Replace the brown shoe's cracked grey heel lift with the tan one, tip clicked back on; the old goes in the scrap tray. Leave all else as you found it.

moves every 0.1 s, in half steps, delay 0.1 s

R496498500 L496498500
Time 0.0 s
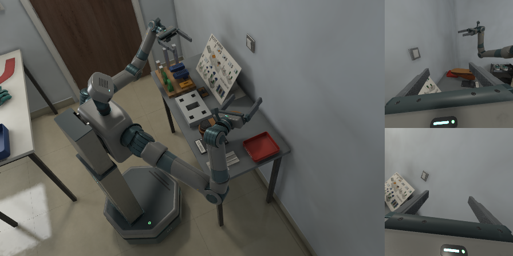C552 R536757488557507582579468447128e494834412 L457789631568507427427497432128e363844643

B498498499
B493492496
B486484491
B478475487
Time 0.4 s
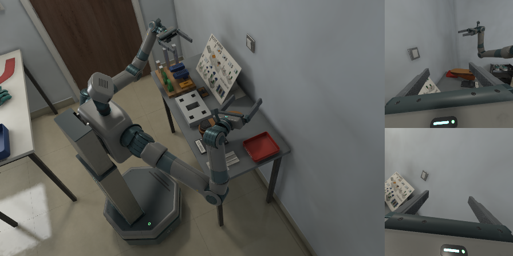C552 R536757483559507581578467447128e493834407 L458790627567507426426497433128e365844639

R499498488 B471468483
B465462479
L500498496 B461457476
B457453474
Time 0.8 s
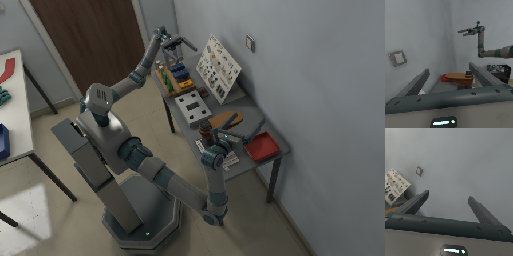C552 R535757451563507577575468442128e488834378 L466789599562507422422497437128e374844617

B454450472
B452449471
B452448471
B454449472
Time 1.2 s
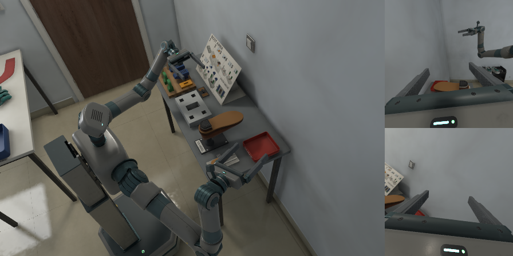C552 R532757406569507572570468436128e479834338 L475789559556507417417497444128e385844586

B456452473
B460456475
B464461478
B470467481
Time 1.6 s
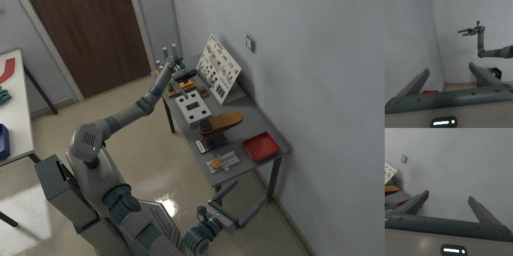C552 R526757368574507567565468431128e468834304 L480789525550507413413497450128e392844558

B476474485
B483481489
B491489494
hold
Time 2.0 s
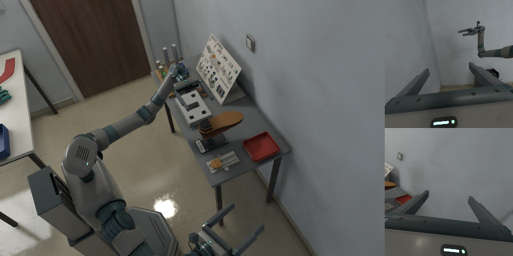C552 R522757350576507564563468429128e462834289 L482789509547507412412497453128e395844545

hold
hold
hold
hold
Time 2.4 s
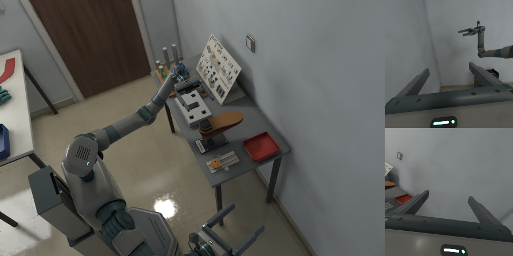C552 R522757352576507564563468429128e462834289 L482790510547507412412497453128e395844545

hold
hold
hold
hold
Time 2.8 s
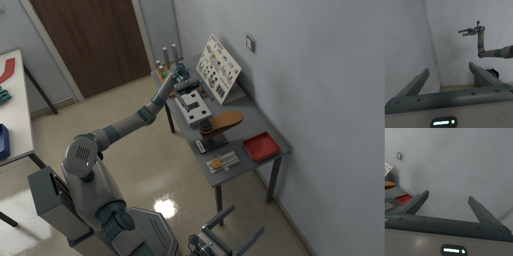C552 R522757351576507564563468429128e462834289 L482789509547507412412497453128e395844545

hold
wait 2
Re513504515
Re524508526
Re529510533
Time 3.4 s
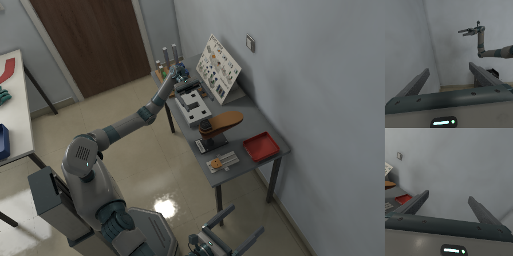C552 R522757351576507564563468429128e463834290 L482789509547507412412497453128e395844545

R497498503500500500460e529508533 L497500501500500500460
R496502509499500502460e522506525 L497500501501498503460
R493508516498502504463 L497504501502494505460
R491520535499502508500 L497510503506488511500
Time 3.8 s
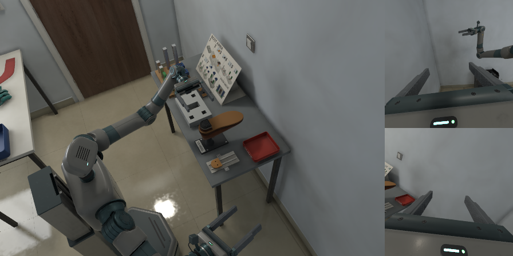C552 R522757351576508564563468429088e467835294 L482790509547508412412497453128e395844545

R486532555499504513500 L498520504510482517500
R482548580497506521500 L499530506514474524463
R479562600496506524500 L500538509516466529500
R475574620494508528500 L500546509518460534500
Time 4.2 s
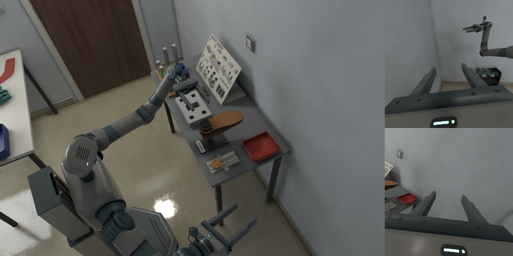C552 R521763360577514562563472428082e467833293 L482793510554517418418491444082e390844549

R473582635493508530500e505438485 L500550511519454537500
R473586635495510531500e516430498 L500550511517454536500
R473582628496510529500e539440526 L499546513517456532500
R474580622497510527500e565462566 L499544513516456529500
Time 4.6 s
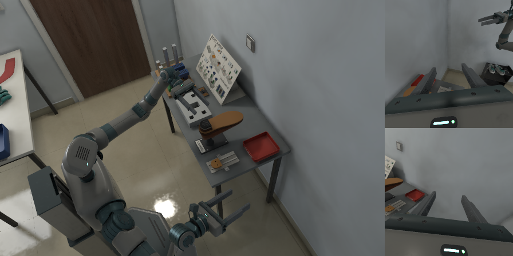C552 R517775380577528557563479425082e468824292 L483801511567536435436483425082e384842554

R473580624495510526500e584470601 L499544513514454528500
R473580630494510528500e599482636 L496546514514452528500
R470584640493512530500e601482657 L495550515514448528500
R467588647493514530500e590468656 L493552516516444529500
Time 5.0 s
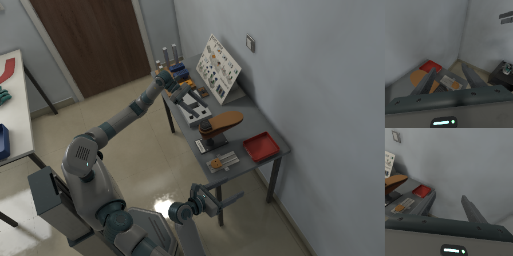C552 R514788399575541552561487422082e482820310 L483808513574551455459481411082e381839557

R465592653492514532500e574448647 L493552516516440527500
R464594655492516532500e561430632 L493550516517438525500
R465596653492516532500e550418634 L491550516516436523500
R465596653492518532500e539412633 L491548516517436521500e536466488
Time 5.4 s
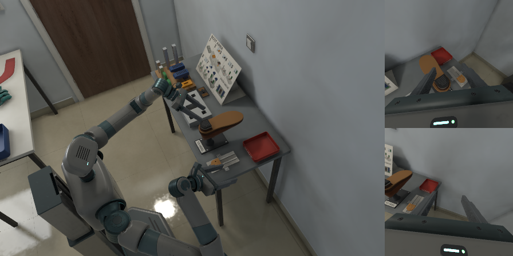C552 R509803422571555544556494417082e493811332 L482817516575565484491486401082e384834557

R465596653491516529500e529408636 L491548516517440516500e529454493
R465596651493516525500e519410638 L489546515516444514500e521440503
R469590644495514522500e513434637 L490542513513454510500e512440508
R472582632496510518500e506450628 L489538510510462507500e508446508
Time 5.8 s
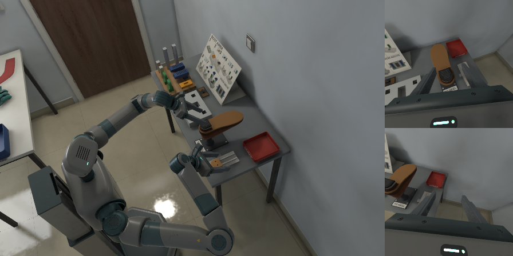C552 R504818446566567535549498413082e497797354 L481824518569571513524495403082e388826556

R476570612496506514500e501474610 L492532508507474503500e502460505
R481558592499504508500e500492594 L494526504505484502500e499472506
R485542568 L496520500e495480506
R490528548 L496512498e492482508
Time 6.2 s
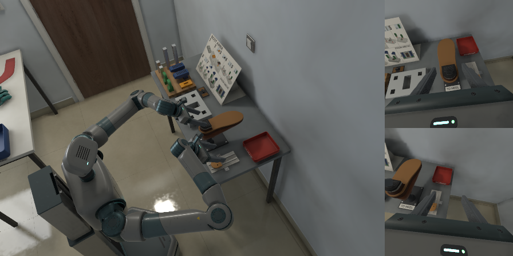C552 R501827462563571531545499411082e497793367 L481829519565572525537499407082e388822557

R492514527 L496506498e493488506
R494506513 Le493494506
hold
hold
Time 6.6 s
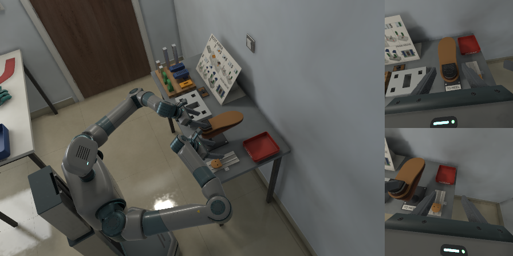C552 R500831468563572531544500410082e496794373 L480831519564572526538500408082e386819558

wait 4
R497496497 L497496497
hold
hold
hold
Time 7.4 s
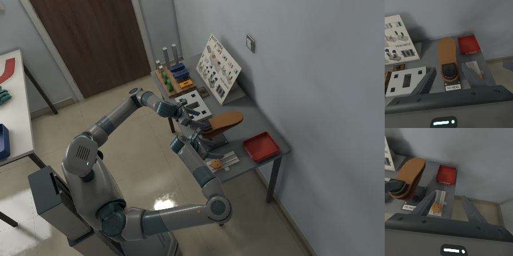C552 R500831468563572531545500410082e496794373 L480831519564572526538500408082e386819558

hold
L507508503500498500500
L516520509
L523532512500496500500
L525536513500496500500
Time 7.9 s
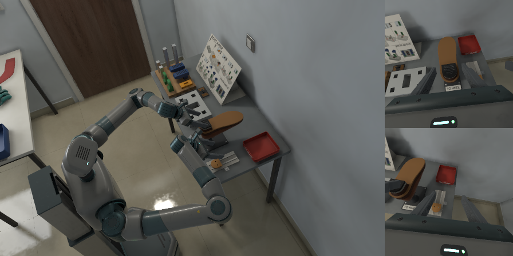C552 R500831468563572531545500410082e496794373 L482833520564572527539500408082e387820558

L522536510
L516534507
L511528505
L507524503
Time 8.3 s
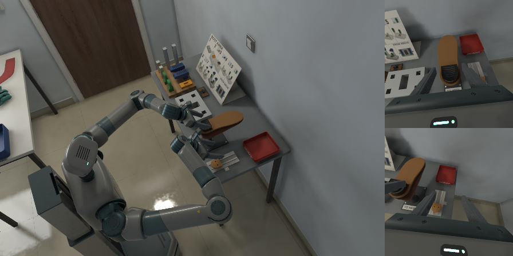C552 R500831468563572531545500410082e496794373 L485839522563572528540500408082e387823557

L504516502
hold
hold
hold
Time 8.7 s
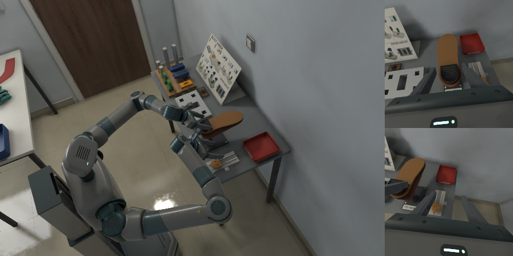C552 R500831468563572531545500410082e496794373 L486841522563572528540500408082e387825557

hold
L498498499500500500460
L498498499500500500460
L498498499500500500460
L498498499500498500460
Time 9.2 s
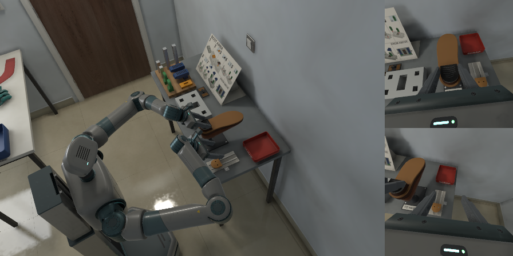C552 R500831468563572531545500410082e496794373 L486841522563572528540500408057e387825557

L498498499500500500490
L498498499500500500490
L498494499500500500490
L498486499
L498478499
L498470499
L498456499
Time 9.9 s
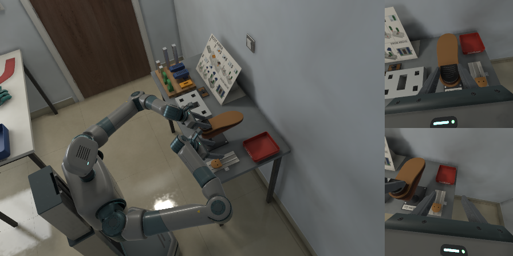C552 R500831468562572531545500410082e496794373 L486839522563573528540500408057e387824557

L497456497
L497452503
L492446512
R497498507 L484452532
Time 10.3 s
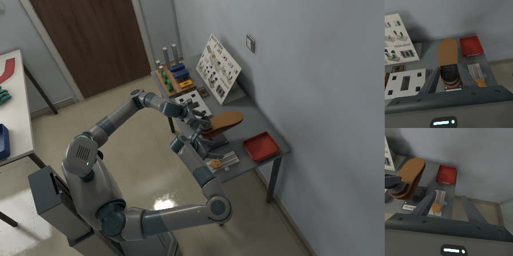C552 R500831468562572531545500410082e496794373 L486833523563572528540500408057e388820557

R489498524 L470466561500502500500
R482500549 L457480591
R473502580501502498500 L447492614498504499500
R465502607502502496500 L442496625498506499500
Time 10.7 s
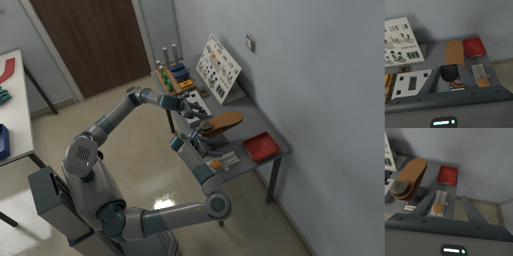C552 R498831474563572531544500410082e496794379 L481828534563573527539500408057e379818563

R462502625502504495500 L439498631
R458502633 L438498630501506498500
R457502636502504495500 L438498630
R458502634e447496634 L442496621503504499500e395498530
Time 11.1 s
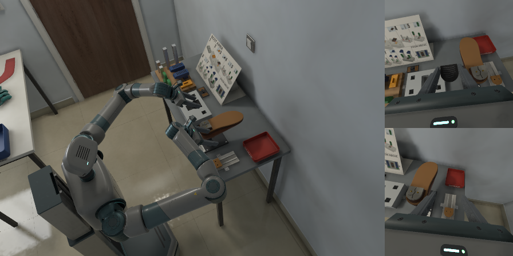C552 R492832494565570530542499409082e490794400 L472829554565572525536499407057e361819570

R458502634504502495500 L450498607502504501500
R462504623504502495500 L460496585
R467506608504502495500 L470496561
R478516584 L480498539500502500500
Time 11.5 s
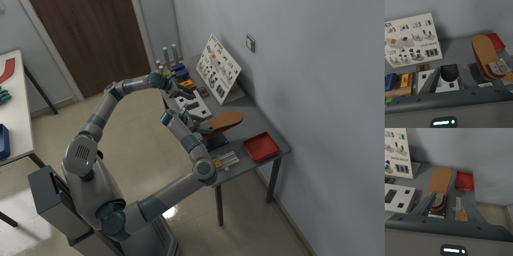C552 R486833514567568529541499409082e481794419 L465829569565572524535500406057e348818573

R490532557
R501544533
R506544516
R504540506
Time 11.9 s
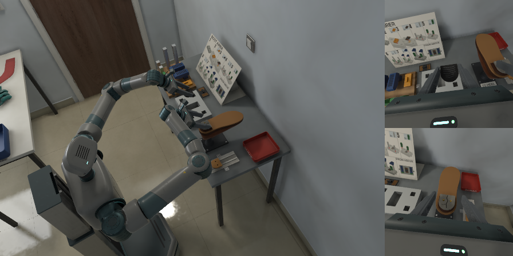C552 R486839521567568530540500409082e478797425 L463829572565572523534500406057e346819573

R502532501
R498522499
R499514497
R499506497 L499496497
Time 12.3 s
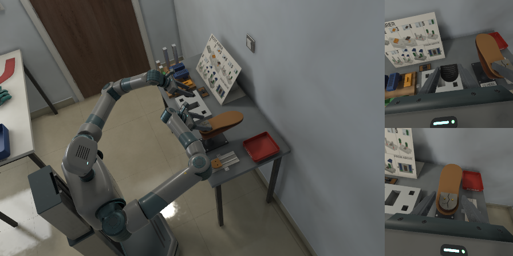C552 R486843522567567530541500409082e478800425 L463829572565572523534500406057e346819573

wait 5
L500498496
hold
hold
R499496497500500500460 L500498496
R499496497500500500460
